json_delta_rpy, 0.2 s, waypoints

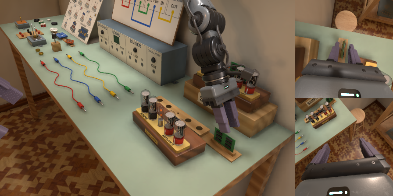R 357 -27 1132, 26 59 -76, 90 -43 -2, 94. L 487 458 953, 51 0 -86, 0 -100 0, 30. Base. Camera 776 -32 1381, -68 50 -54, 59 81 0

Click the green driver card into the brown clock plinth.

{"right": {"position": {"x": -0.1, "y": -0.4, "z": 0.0}}, "left": {"position": {"x": 1.5, "y": -0.6, "z": -17.5}, "rotation": {"roll": 0.0, "pitch": -0.1, "yaw": -0.1}}}
